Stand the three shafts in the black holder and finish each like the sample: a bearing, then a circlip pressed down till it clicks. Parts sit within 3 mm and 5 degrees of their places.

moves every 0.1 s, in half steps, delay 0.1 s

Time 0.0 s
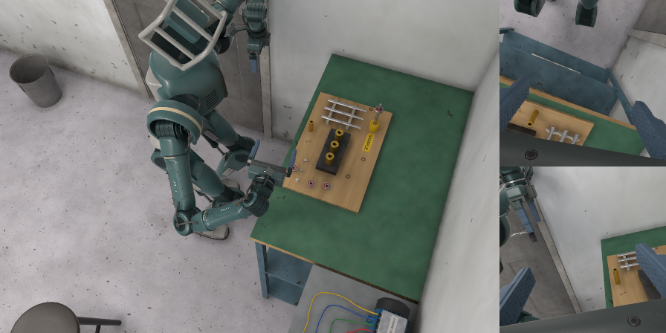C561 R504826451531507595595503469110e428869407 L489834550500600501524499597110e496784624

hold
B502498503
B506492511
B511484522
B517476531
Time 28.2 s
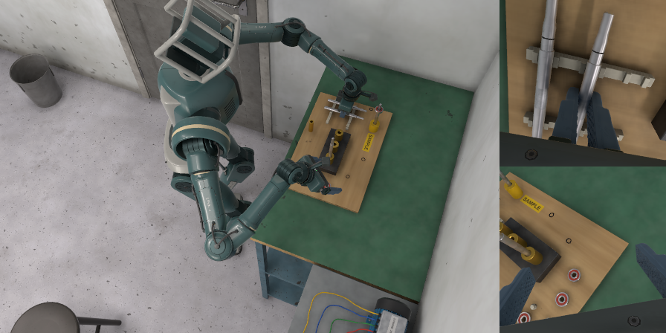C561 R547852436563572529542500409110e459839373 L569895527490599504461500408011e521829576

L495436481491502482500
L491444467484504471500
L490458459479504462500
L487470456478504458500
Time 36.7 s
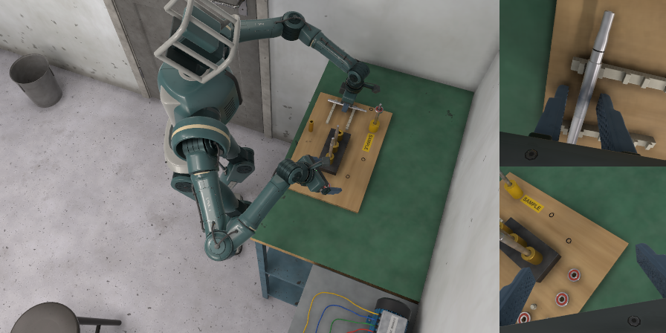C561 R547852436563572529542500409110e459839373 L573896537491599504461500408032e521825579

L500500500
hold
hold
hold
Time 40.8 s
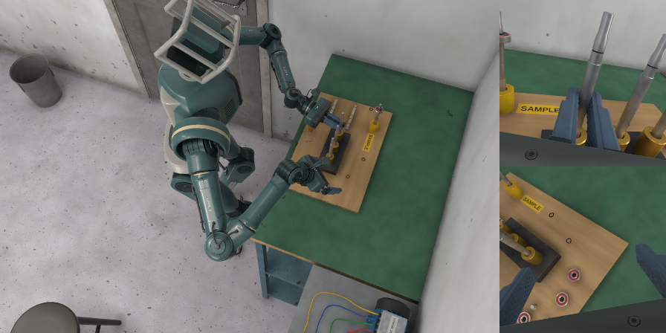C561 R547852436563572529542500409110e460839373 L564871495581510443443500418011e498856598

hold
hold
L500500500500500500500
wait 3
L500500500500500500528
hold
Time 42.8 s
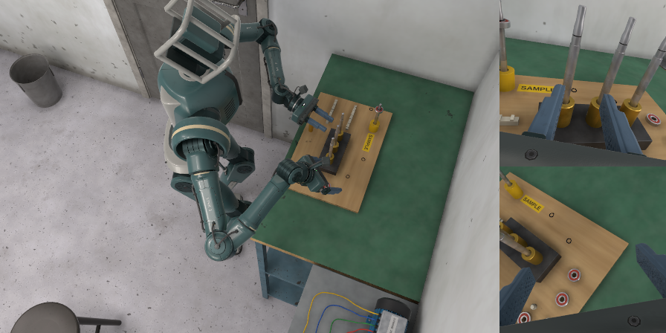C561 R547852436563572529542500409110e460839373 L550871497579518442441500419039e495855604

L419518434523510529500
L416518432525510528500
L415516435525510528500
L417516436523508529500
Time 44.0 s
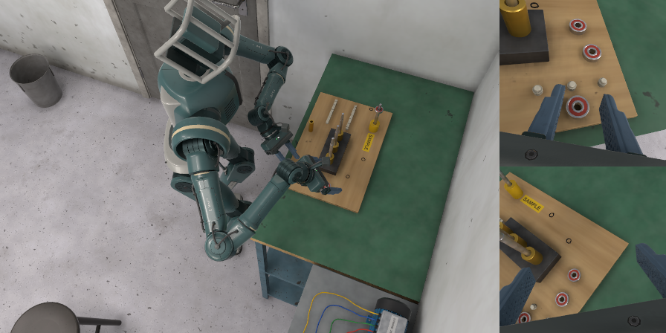C561 R547852436563572529542500409110e460839373 L518886469555565447431500428039e509859569

hold
L501512498
L505528496
L505532495
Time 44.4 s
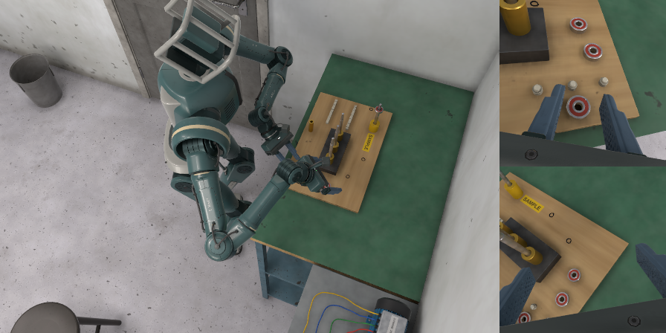C561 R547852436563572529542500409110e460839373 L518888469555565447431500428039e509859569

L505530496
L503524497
L502518499
L501508498
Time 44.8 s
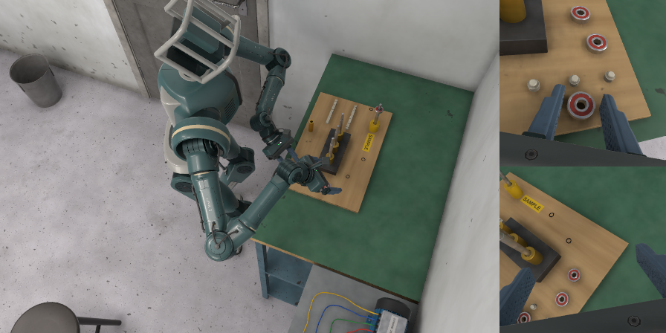C561 R547852436563572529542500409110e460839373 L519894468555565447431500428039e507861570

hold
L500500500
hold
L500500500500500500461
L500500500
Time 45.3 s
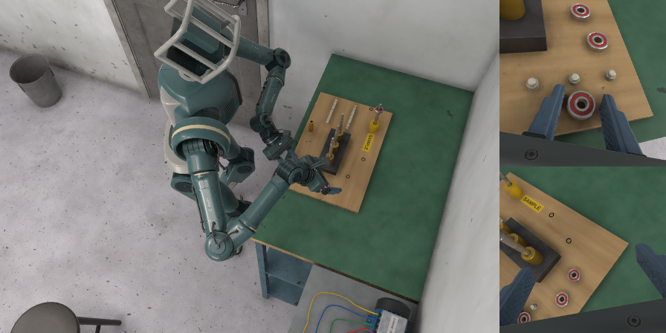C561 R547852436563572529542500409110e460839373 L519895468555565447431500428039e507862570

hold
hold
L500496500
L499478502
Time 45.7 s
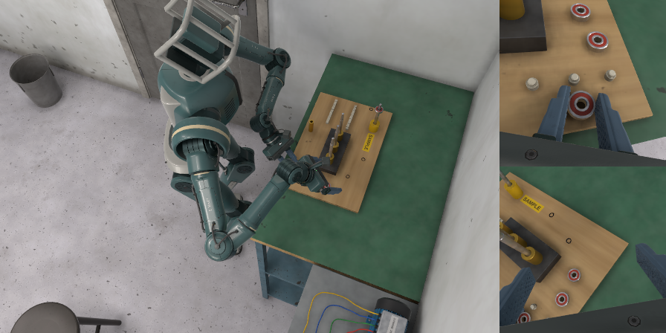C561 R547852436563572529542500409110e460839373 L519895468555565447431500428028e507862570

L498456507
L511438518
L528426532
L545424541
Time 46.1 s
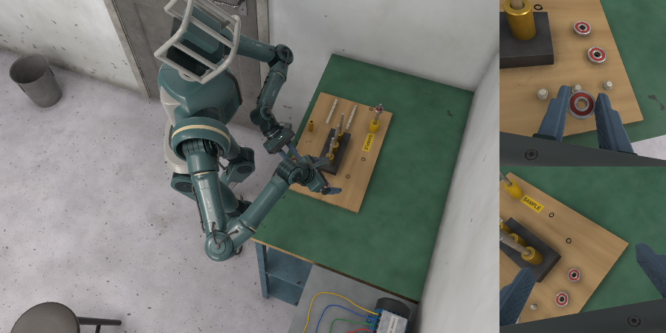C561 R547852436563572529542500409110e460839373 L521884470555564447430500428028e509858571

L555428547
L557430548
L557432546
L557430548
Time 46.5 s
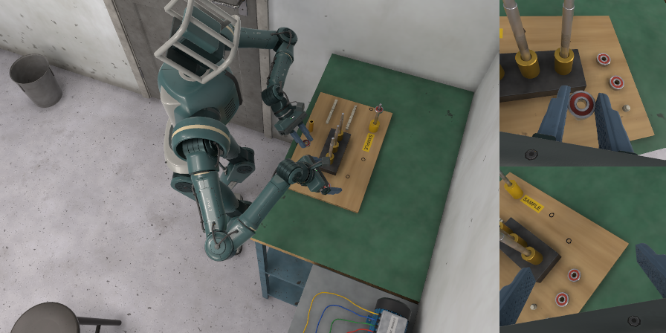C561 R547852436563572529542500409110e460839373 L532869480555565447430500428028e513846581

L557430548
L557432548500498500500
L559434548
L559442548
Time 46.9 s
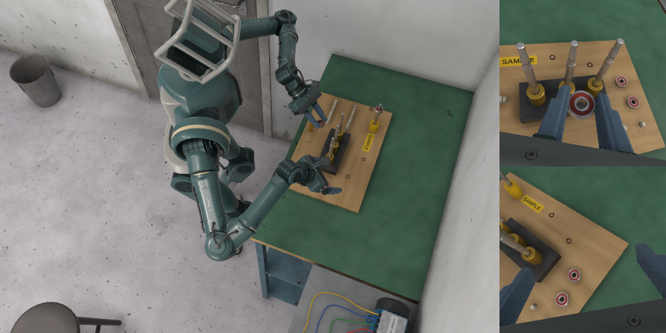C561 R547852436563572529542500409110e460839373 L545854491555565447431500428028e514834592

L559454548
L549474540
L533492528
L516500514
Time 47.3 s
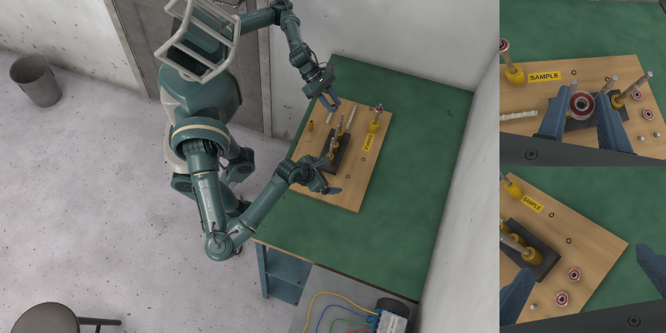C561 R547852436563572529542500409110e460839373 L556846500555565447431500428028e511827600

hold
hold
hold
hold
L513502488
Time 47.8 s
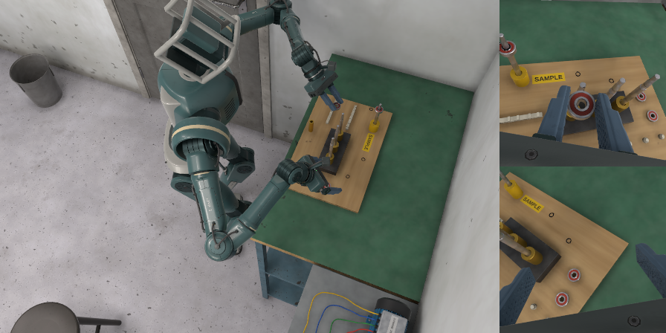C561 R547852436563572529542500409110e460839373 L557846501556564447431500427028e511827601

L526502476
L528502473
L520504482
L510510491
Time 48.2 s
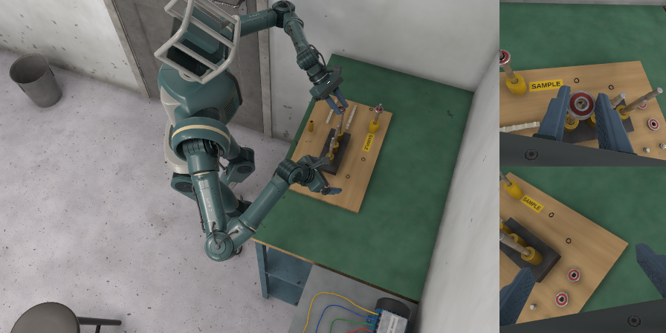C561 R547852436563572529542500409110e460839373 L562847497555565448431500427028e513827597

L503514497
L502518499
L500520500
L500522500
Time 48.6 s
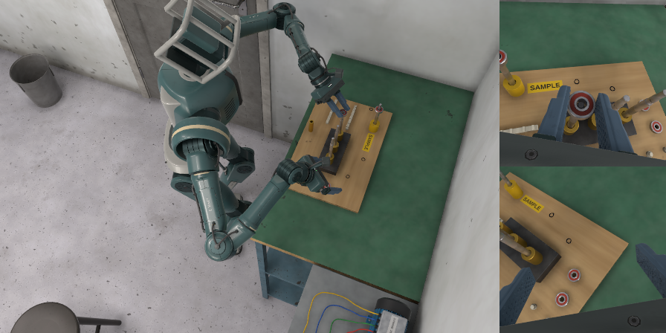C561 R547852436563572529542500409110e460839373 L563850496556564447431500427028e513828596

L500520500
L501512502
hold
hold
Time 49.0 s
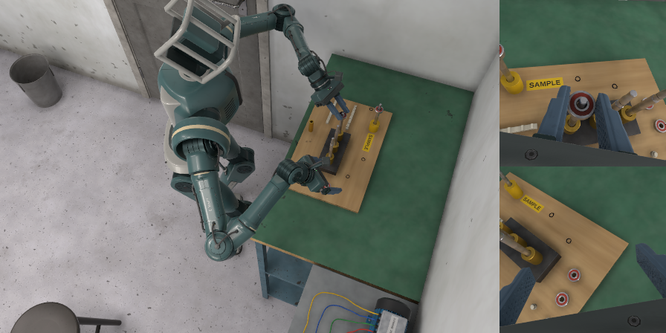C561 R547852436563572529542500409110e460839373 L563853496556564447431500427028e513831596

hold
R498516509501500498460 L500500500500500500511
R499536517503500495460 L498496501
R497556526503500495460 L491480507
R497570532504500493460 L487462514
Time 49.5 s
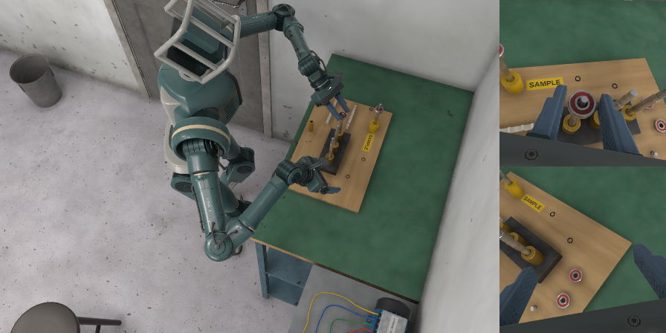C561 R547856438565570529542500409100e458841373 L563853496556564447431500428039e513830596

R496576537504500491460 L485454527498498501500
R496578537504500491460 L485456542500496500500
R502578530504502493466 L489466563499492498500
R508572523 L492478583497486497500
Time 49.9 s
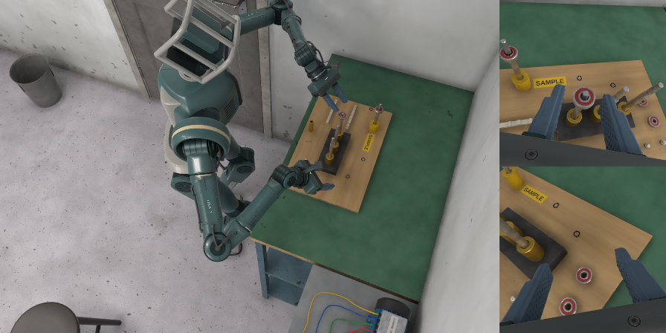C561 R546872445569566531542499409064e455851377 L560844502557564448432500426039e511826601

R510554514 L496486597497484497500
R510536506 L495486601497484497500
R505518503 L495484601497484497500
L497484599499486496500
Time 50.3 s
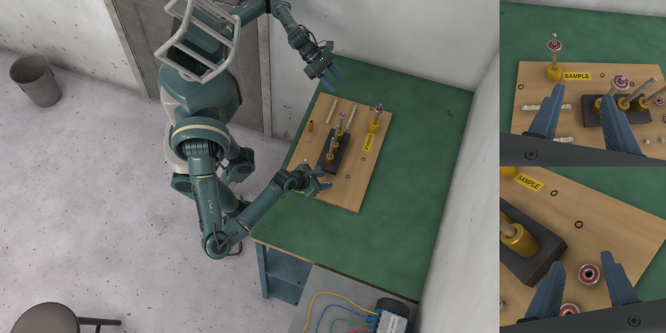C561 R548884448570564531541500409039e453859383 L558840522564562453441500419039e499824616

R500500500 L496484595499486498500
L496486588498486499500
L496490568498490499500
L499494546499492498500
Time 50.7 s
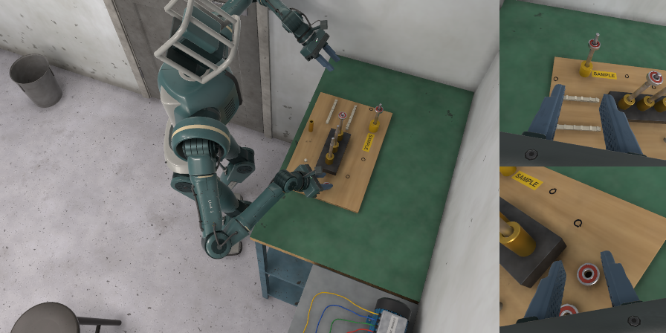C561 R548885449570564531541500409039e453860383 L557836542570559460450500414039e483821628

L500496521
L502498506
hold
L500500500
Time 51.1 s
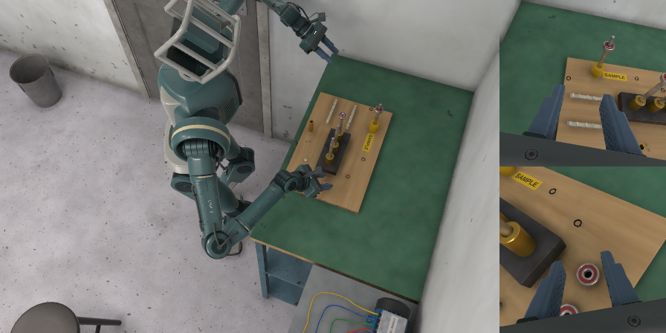C561 R548885448570564531541500409039e453860383 L557836548571559462453500412039e477819630

R500502500
R502514501
R505530505
R507536504
R507536502
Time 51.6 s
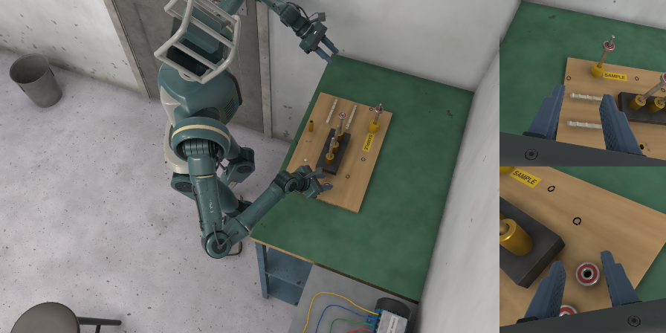C561 R549888449570564531541500409039e453861384 L557836548571559462453500412039e477819630

R505528503
R502520501
hold
R501504502
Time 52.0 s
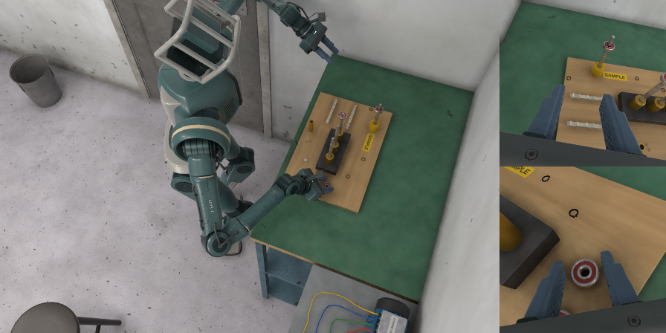C561 R550894449570564531541500409039e452864386 L557836548571559462453500412039e477819630

hold
hold
R500498500500500500461
hold
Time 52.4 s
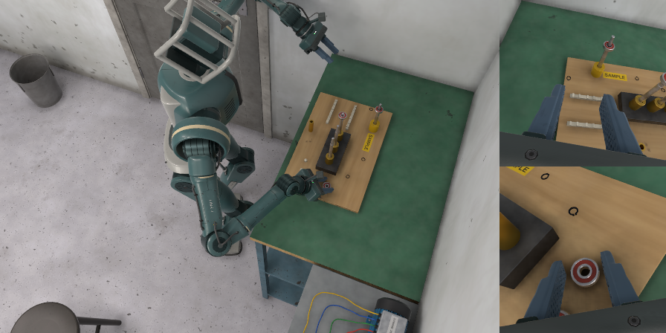C561 R550895450570564531541500409039e452864386 L557836548571559462453500412039e477819630

hold
hold
R499496498
R497476497
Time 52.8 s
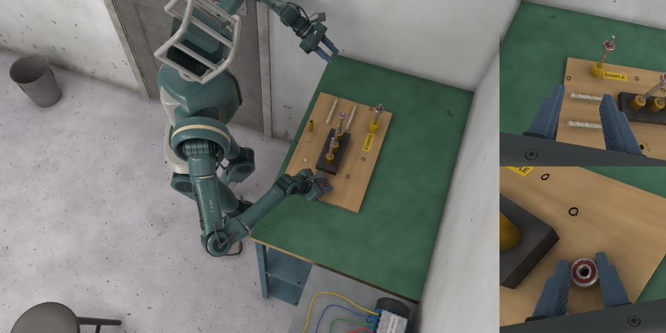C561 R550895450570564531541500409028e452864386 L557836548571559462453500412039e477819630

R492450502
R486430523500496500500e520482488
R480420545500494500500
R476418563500492500500
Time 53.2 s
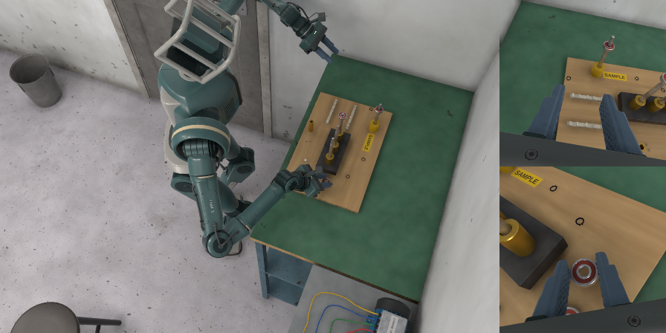C561 R549885451570564532542500409028e454862384 L557836548571559462453500412039e477819630

R475420574500490500500
R476422577500490500500
R478422575500490500500
R480422574500490500500
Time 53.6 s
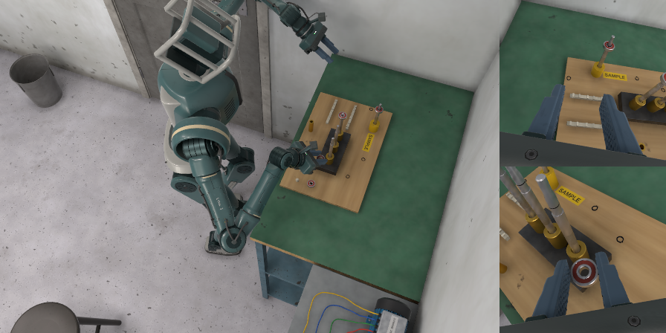C561 R543868466567564536548499412028e467865391 L557836548571559462453500412039e477819630

R489422570502490499500
R524432549500492500500
R557442525500492500500
R560460508
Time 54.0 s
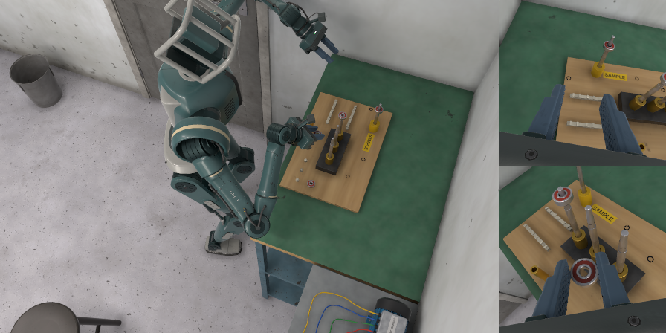C561 R543851480565564541554499416028e486864403 L557836548571559462453500412039e477819630

R548476499502498499500
R524490497
hold
hold
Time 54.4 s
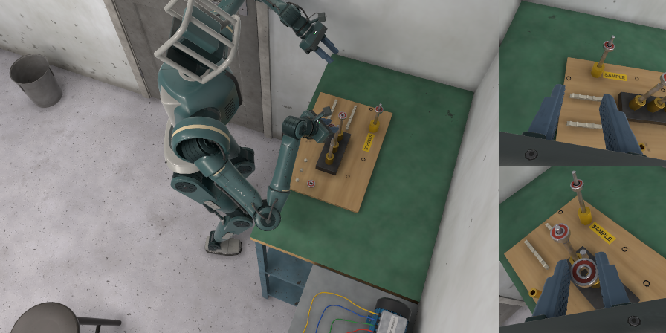C561 R553845481564564543556500417028e493860406 L557836548571559462453500412039e477819630

hold
R513502509
R526502518
R529504521
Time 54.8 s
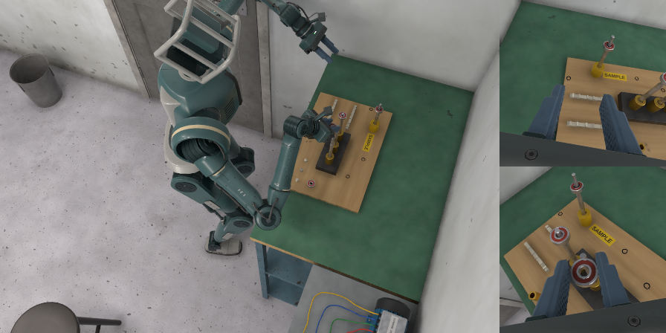C561 R554846482564564543556500417028e494860407 L557836548571559462453500412039e477819630

R524504518
R513506511
R506510507
R502512501
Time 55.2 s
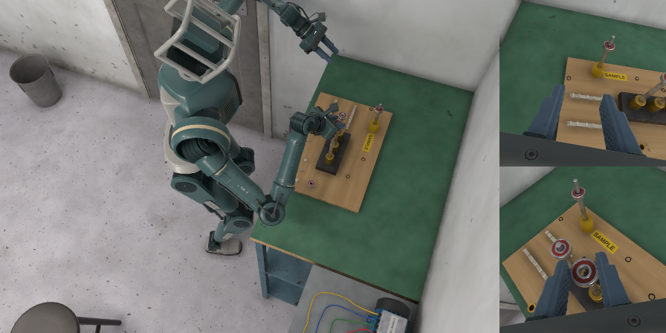C561 R559847486564564543556500417028e497859410 L557836548571559462453500412039e477819630

R502514499
R499516498
R500518500
R500518500
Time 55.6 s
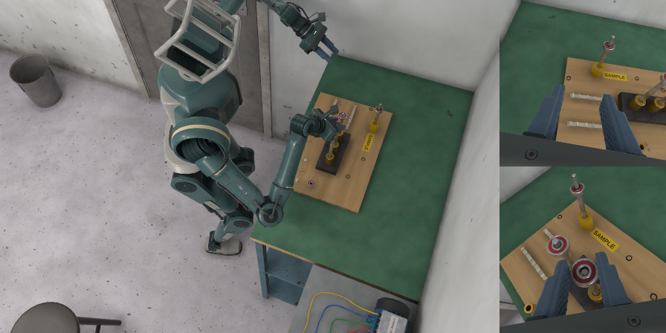C561 R559850486564564543556500417028e495861410 L557836548571559462453500412039e477819630

R500516500
R500510500
hold
hold
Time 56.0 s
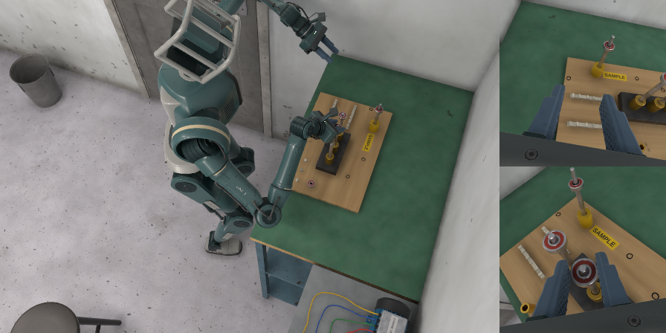C561 R559853486564564543556500417028e493862409 L557836548571559462453500412039e477819630

R500500500500500500510
hold
hold
hold
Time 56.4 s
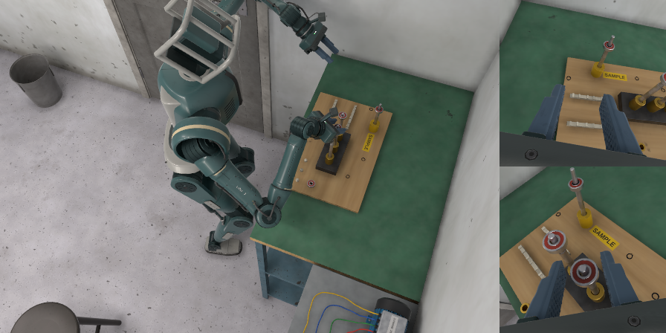C561 R559853486564564543556500417038e493862409 L557836548571559462453500412039e477819630

R498496499
R492480494
R482464486
R468456468
R456462448
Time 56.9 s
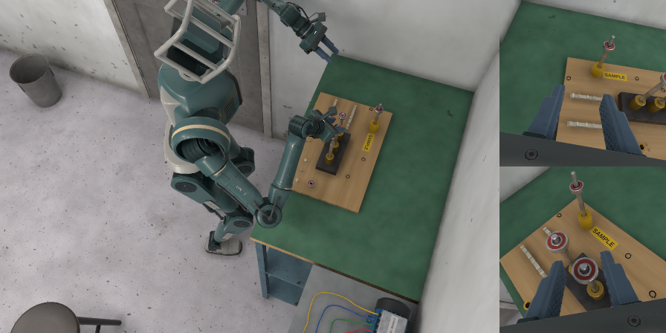C561 R557849484564564543556500417038e494861408 L557836548571559462453500412039e477819630

R450488433
R449522429
R454552434498498501500
R461570442
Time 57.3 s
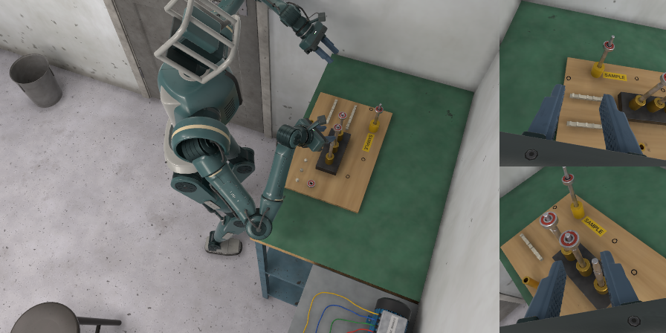C561 R547846471564564543556500417038e484859396 L557836548571559462453500412039e477819630

R462578448
R465580450e383494452
R465580450
R468580453
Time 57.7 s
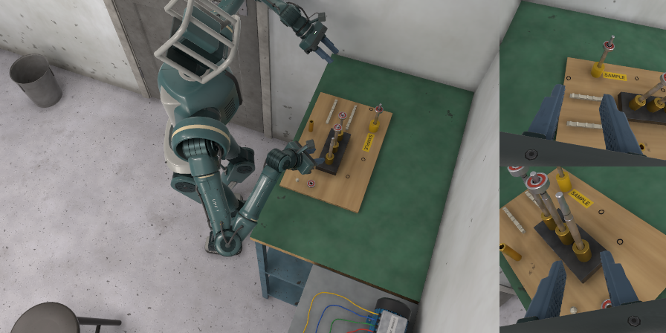C561 R539862459564564543556500417038e459859384 L557836548571559462453500412039e477819630

R478580465
R490580478
R500564492
R504544501
